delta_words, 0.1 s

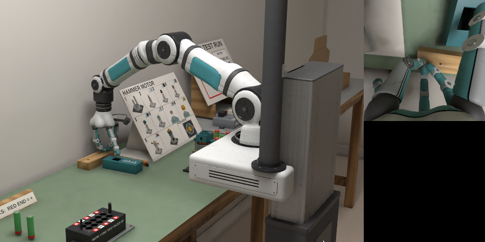R -293 696 2061, -1 100 0, -97 -1 -24, 5, tips 0 -12 147, 113 -36 129, 7 9 148, -6 7 149, -111 -36 131. Base. Camera 1594, 0 27 96, 100 0 0

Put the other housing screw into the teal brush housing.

R right 1 down 2 tipaway 0 close 5t500506496i496501504m497496497r501498496l503501502 B500500500
